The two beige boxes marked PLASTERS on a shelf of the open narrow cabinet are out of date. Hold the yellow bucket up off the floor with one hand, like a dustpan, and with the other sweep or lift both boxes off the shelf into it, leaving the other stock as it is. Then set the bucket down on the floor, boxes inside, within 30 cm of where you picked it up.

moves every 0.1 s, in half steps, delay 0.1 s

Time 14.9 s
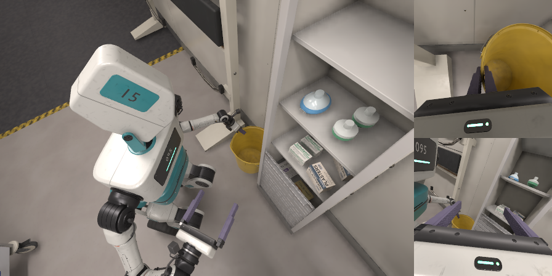C558 R481686301546507588587476456128e396734239 L514812449545589504546481413009e413744419

L501406513500522508500e508484554
L501398511500526506500
L502394509498528506500
L502394507500530506500
L504394501501532504500e529474560
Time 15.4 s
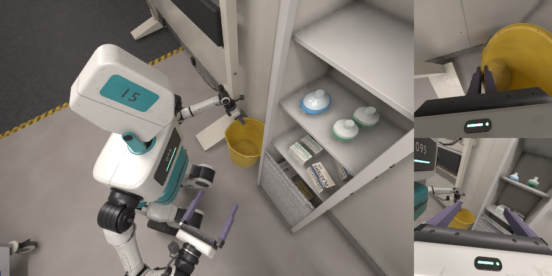C558 R481686301546507588587476456128e396734239 L514784451536593494522486404009e417737437

L504394499499532502500e531472554
L506396493500534500500e532470550
L505400489501534498500e533468547
L506406485500534494500e525460551
L507412481498534491500e516450554
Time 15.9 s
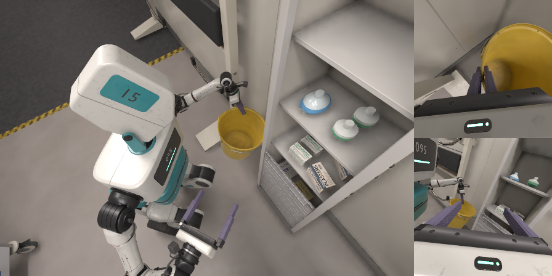C558 R481686301546507588587476456128e396734239 L515759449533593485492487401009e425728452

L505422474498534491500e510444553
L507430469498534491500e513454541
L508436463497534487500
R502500501 L507440460496532484500
R512502501499502504500 L506444458496532486500e511472520
